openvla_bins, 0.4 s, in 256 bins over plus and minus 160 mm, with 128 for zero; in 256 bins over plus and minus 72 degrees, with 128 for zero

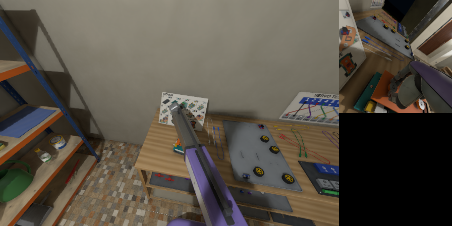R 143 140 1018, 0 75 66, 87 32 -37, 18, tips 15 30 122, 24 63 123, 7 64 123, -8 29 64, -17 31 56. Base. Camera 1680, 0 -76 -65

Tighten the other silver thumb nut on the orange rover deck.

128 128 128 128 126 126 9 127 124 129 129 130 128 128 130 129 128 128 128 128 128 128 128 128 128
